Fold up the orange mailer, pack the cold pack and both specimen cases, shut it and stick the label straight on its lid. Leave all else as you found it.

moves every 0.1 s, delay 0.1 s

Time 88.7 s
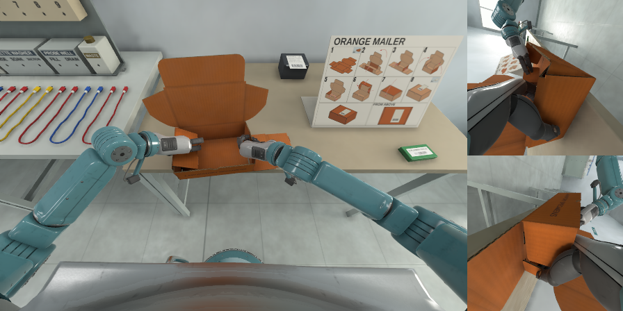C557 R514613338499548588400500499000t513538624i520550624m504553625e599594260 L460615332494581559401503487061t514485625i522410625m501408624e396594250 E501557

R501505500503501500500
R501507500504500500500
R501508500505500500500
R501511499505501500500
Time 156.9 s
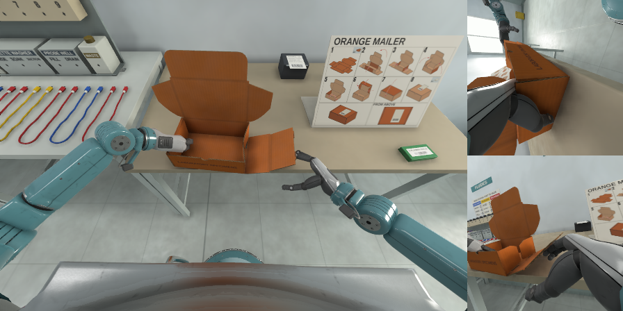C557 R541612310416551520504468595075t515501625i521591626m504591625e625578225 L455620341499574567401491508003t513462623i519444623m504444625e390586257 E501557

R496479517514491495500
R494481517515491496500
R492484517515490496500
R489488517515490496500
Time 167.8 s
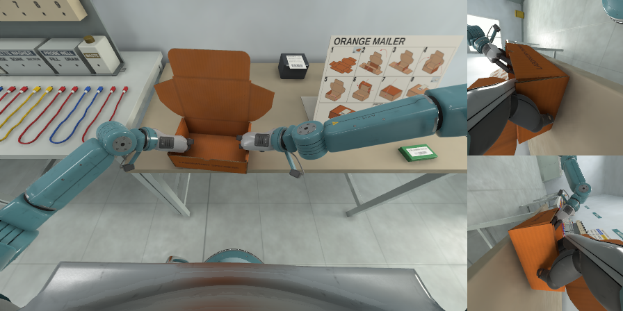C557 R514613334492581558401487504003t515540621i523557625m502558625e600536293 L455620341498574567401490507003t513462623i519444623m504444625e390587257 E501557

R498510502500505486500t498511496i498487495m502491496
R497512501500506482500t497509497i498489496m502490496
R498515501500506482500t498508497i498492497m502492497
R500519501502504489500t500508497m501494497
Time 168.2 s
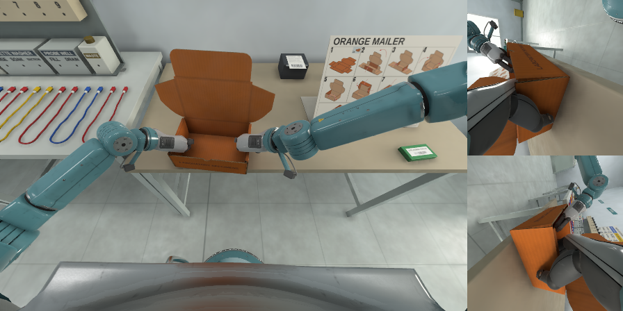C557 R513616334512580559401506511005t512537622i522556624m503556624e585528300 L455620341497574567401490506003t513462623i519444623m504444625e390587257 E501557

R502520501505502496500t502508498i499493498m501495498
R503518500506500499500t504508498i499494498
R503516500506500500500t504507498m500496499
R504517500504500500500t505509497i499493497m500497499
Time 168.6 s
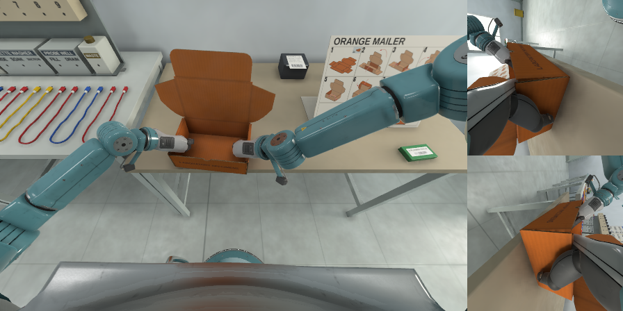C557 R513620335517575564402511514005t511535623i522556624m504555624e584534301 L455620341497574567401490506003t513462623i519444623m504444625e390587257 E501557

R505519500t505511497i499492498m501495499
Ri499492498m501495499
Rt504511497
R505516501
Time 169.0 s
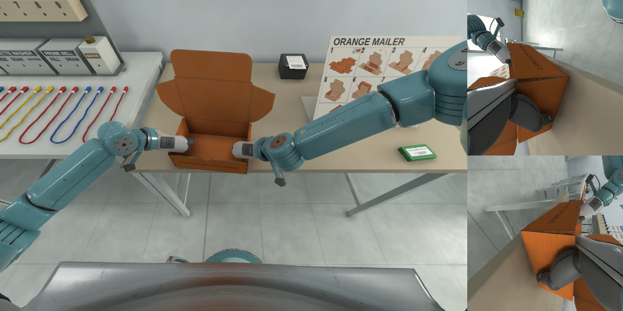C557 R513621335517575564401510514005t512534623i521554624m504554625e584534301 L456620341497574567401490506003t513462623i519444623m504444625e391587257 E501557

hold
hold
R505507501t505521492i499488494m500493496e509514497 L496506499
R506500502t507533484i499479489m501489494e512510496 L496499500
R505498510504498499500t507535482i499477487m501487493e513511495 L497498505504500499500
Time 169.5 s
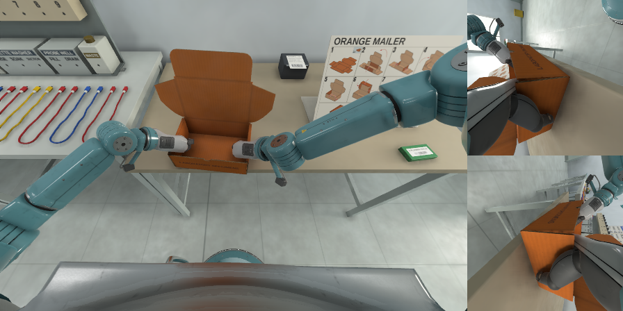C557 R513620334517575564402511514004t513536623i520554624m505554625e586535299 L456620340497574567401489507003t513462623i519444624m504444625e390586256 E501557

R505499519504496500500t507535482i499475487m500485493e512511495 L496498510504497499500
R505501526503494500500 L497499515503495499500
R504502530502494500500m497485492 L497500517502495499500
R504502529501495500500 L496501516501495499500
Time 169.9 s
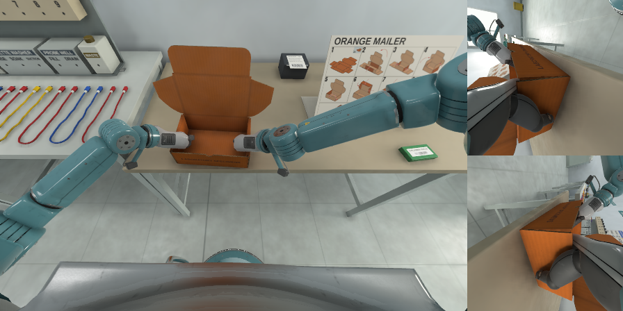C557 R513619343512573567401510507003t514536623i521554625m509554625e588536299 L455619346493573568401490500003t513462623i519444624m504444625e393588258 E501557

R504502524501495500500 L496501513501495500500
R504502516 L497500508
hold
hold
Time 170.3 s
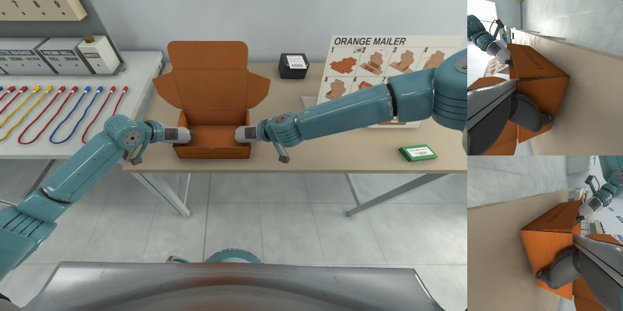C557 R513619350509573568401510502003t514536623i521554625m509554625e587536299 L455619349489572568401490495003t513462623i519444624m504444625e395589260 E501557

hold
Re505506498
Rm496484491e511516496 L496501501
Re515523493
Re516527491
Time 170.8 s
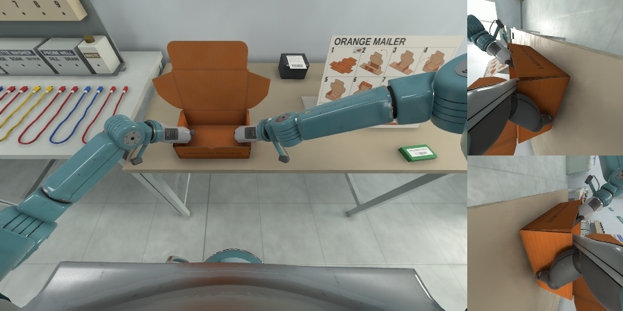C557 R513619349509573568400510502003t514536623i521554625m507554625e590541298 L455619349489572568401490495003t513462623i519444624m504444625e395589260 E501557

Re515529490
Re514531489
Re512532488
Re510533486
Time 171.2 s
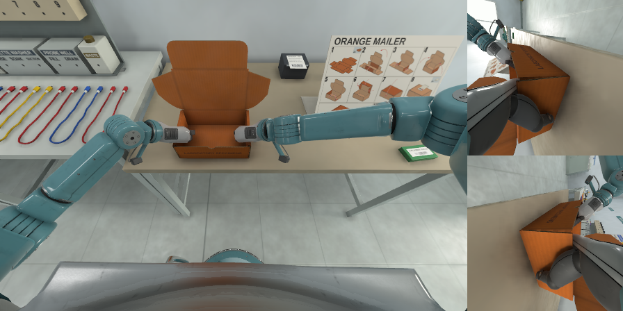C557 R513619349509573567401510502003t513536623i521554625m506554625e595553294 L455619349489572568401490495003t513462623i519444624m504444625e395589260 E501557

Re508534485
Re505534484
Re503535483
R505503502e500535482
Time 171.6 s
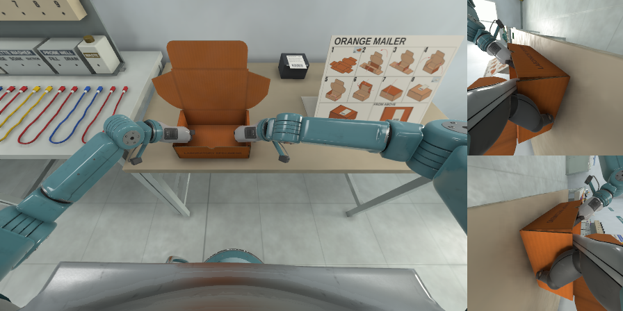C557 R513619349508573567400510502003t513536623i521554625m506554625e596567288 L455619349489572568401490495003t513462623i519444624m504444625e395589260 E501557

Re497535481
Re495530482
hold
Li501520490
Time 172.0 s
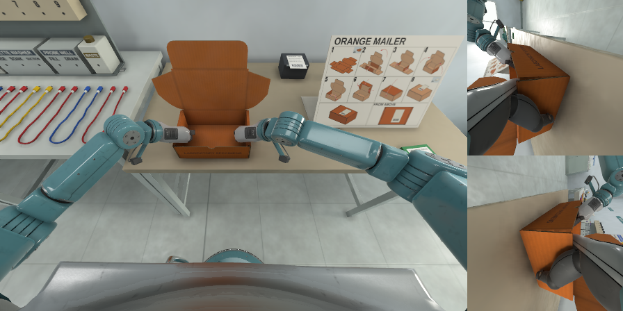C557 R513619349508574567400509502003t513536623i521554625m506554625e594578282 L455619349489572568401490495003t513462623i519444624m504444625e395589260 E501557

hold
hold
R500500500500500500500 L497501500
hold
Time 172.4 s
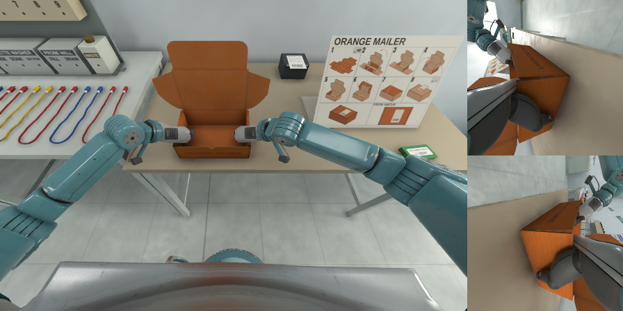C557 R513619349508574567400510502003t513536623i521554625m506554625e594578283 L455619349489572568401490495003t514462623i521444624m504444625e395589260 E501557

hold
hold
hold
R500500500500500500500
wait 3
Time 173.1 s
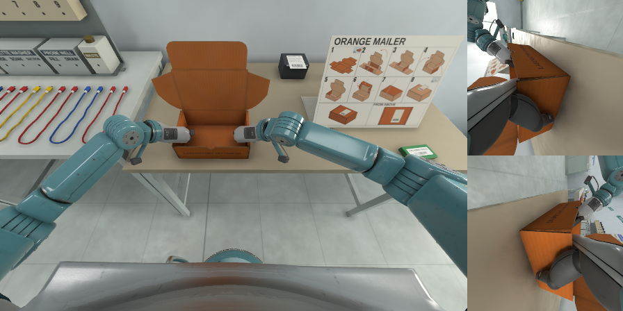C557 R512619349508574566400509502003t513535623i521554624m506553625e594578283 L455619349489572569401490495003t514462623i521444624m504444625e395589260 E501557

R500500500500500500500
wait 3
Rt505527488i499482491m499489493 L498508500
Rt502510497i500494498m499496498 L498515500
Rt500499500i501500500m501500500 L498515500500500500500
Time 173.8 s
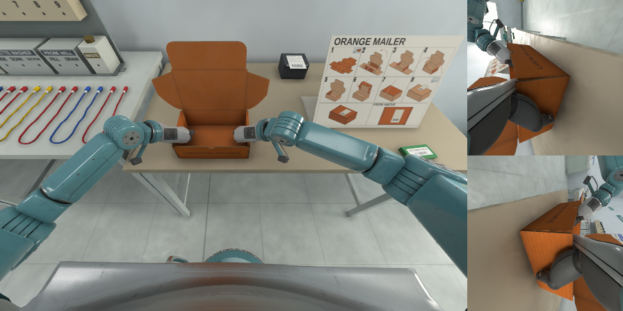C557 R512619349509575566400510502004t513535623i519554625m505554625e594578283 L455620350490572569401491495003t514462623i521444624m504444625e395589260 E501557

Rt500499500i501501500m501501500
Rt499499500i500502500m501502500
R501499500500500501500t499499500i500502500m500502500
R503493498498503504500t500495500i500506500m500507500
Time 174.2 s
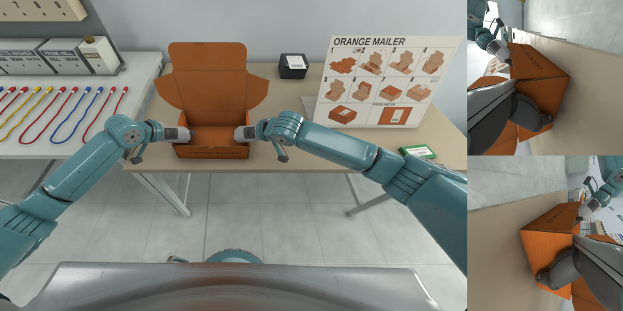C557 R512619349508575566400509502009t513532624i521557625m506556625e594578283 L455620350490574567401491495003t514462623i521444624m504444625e395589261 E501557

R506486496494507509500t501490500i500513499m500512499
R505481493491509512500t501486501i500520499m499516499
R503480491489509512500t501484501i500520500m498522499
R501480491489509512500t501483500i500517501m499519500
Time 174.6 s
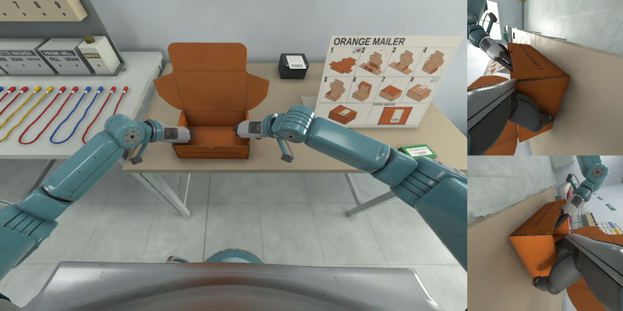C557 R514612345504583556401495514043t514518624i521577625m505575625e598577281 L455620350490574567401491495003t514462623i521444624m504444625e395589261 E501557

R503480493489509512500t501484500i500513501m499516501
R505480493489509512500t501490500
R506480494489509512500i500504500m500504500
R510482498489508512500t500499500
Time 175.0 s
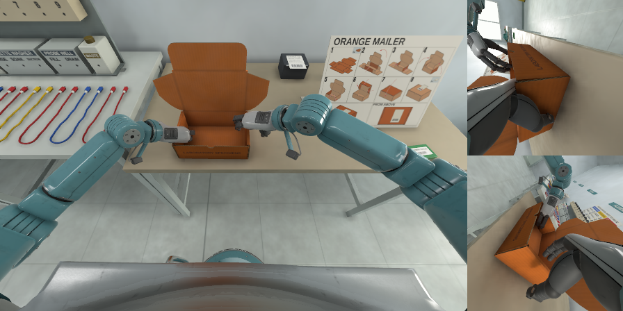C557 R516603341494591542406481529072t515503625i521589626m504590626e602576279 L455620350490574567401491495003t514462623i521444624m504444625e395589261 E501557

R513484503489508512500
R516486507489509512500
R518488509489509512500
R519488509489509512500
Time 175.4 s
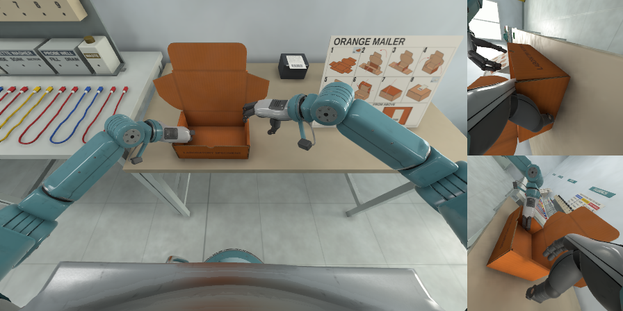C557 R522597343482594528416470545072t515503625i521590625m504591625e607574276 L455620350490574567401491495003t514462623i521444624m504444625e395589261 E501557

R520488509490509512500
R519489509490509512500
R519490510489509512500
R517492514489509512500
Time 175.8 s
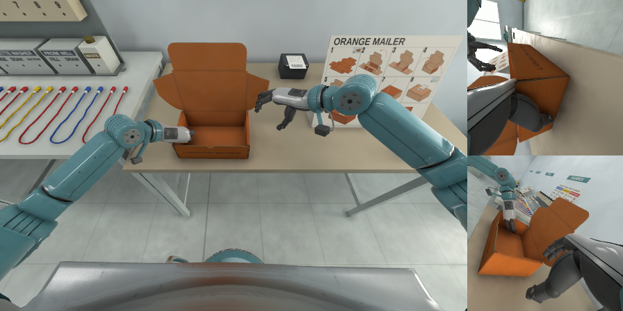C557 R530592346468593517429464560072t515503625i521590625m504591625e611572273 L455620350490574567401491495003t514462623i521444624m504444625e395589261 E501557

R514495517489509512500
R511497520489509512500
R510499522489509511500
R510500523490509511500
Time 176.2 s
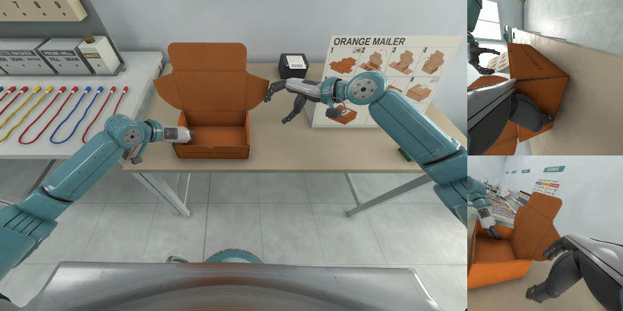C557 R536590353453588507444464575072t515503625i521590625m504591625e610573274 L455620350490574567401491495003t514462623i521444624m504444625e395589261 E501557

R509501523490509512500
R508501523489509512500
R506502523489509512500
R503504524490509512500
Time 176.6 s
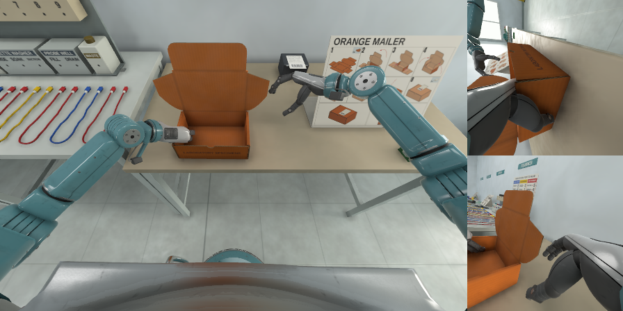C557 R539590362438579500461469587072t515503625i521590625m504591625e605574277 L455620350490574567401491495003t514462623i521444624m504444625e395589261 E501557

R499505524490509512500
R498506524489509511500
R498506524489510511500
R498506524490510512500
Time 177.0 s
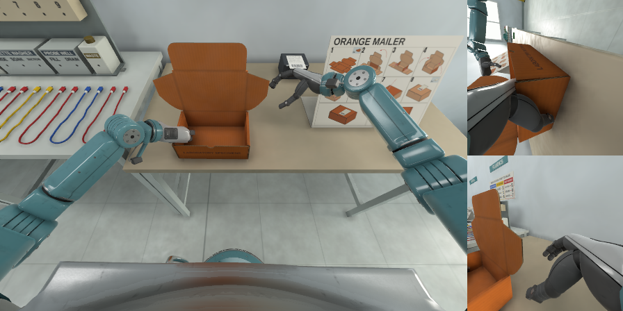C557 R538591372425566498478478595072t515503625i521590625m504591625e598575282 L455620350490574567401491495003t514462623i521444624m504444625e395589261 E501557

R498507523490509512500
R499507523489509512500
R499506522490509511500
R498504514494506506500
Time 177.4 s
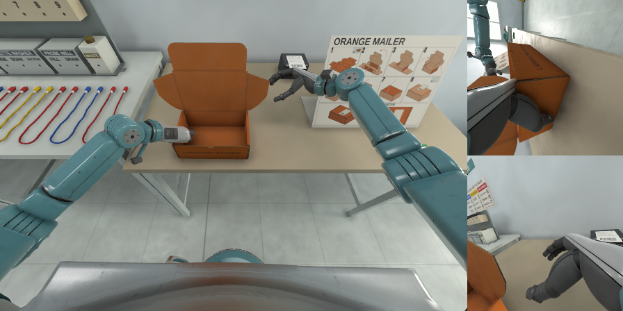C557 R537593382414551499494491599072t515503625i521590625m504591625e590575287 L455620350490574567401491495003t514462623i521444624m504444625e395589261 E501557

hold
hold
hold
R481503500
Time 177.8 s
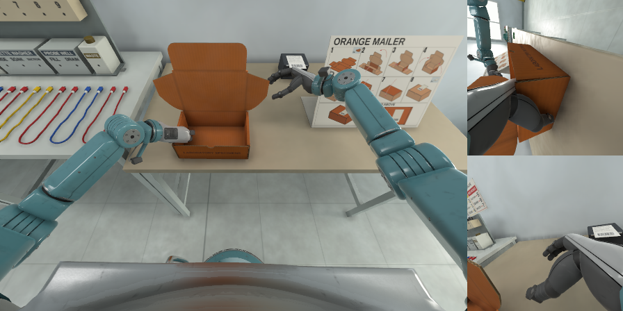C557 R537593383413550500496493600072t515503625i521590625m504591625e589575288 L455620350490574567401491495003t514462623i521444624m504444625e395589261 E501557

R464504497500501500500e494505499
R466503490
R480501483
R491500479
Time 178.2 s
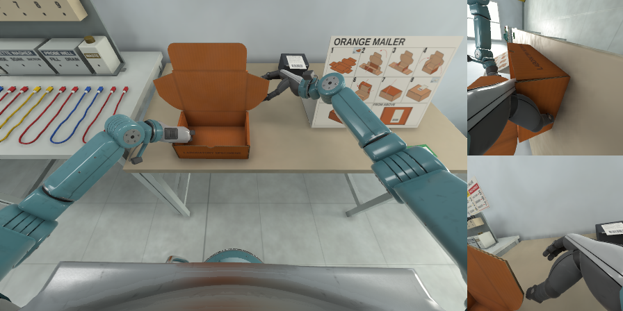C557 R525594378414550501497492600072t515503625i521590625m504591625e590578285 L455620350490574567401491495003t514462623i521444624m504444625e395589261 E501557

R494498478
R493495478
R489494477t501498500
R484492480t502496500
